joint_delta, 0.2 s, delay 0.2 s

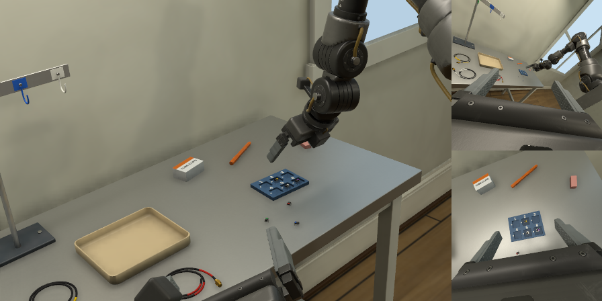R joints -29 128 -40 126 -4 -39 -13, 342 -656 109, 39 -47 -79, -77 -64 0, 110. L joints 45 37 -32 132 -46 1 -76, 432 30 323, 13 -99 -7, -90 -15 40, 110. Torso joints 763. Camera 371 484 684, 10 -89 -45, -99 -7 -7

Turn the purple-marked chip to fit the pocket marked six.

done
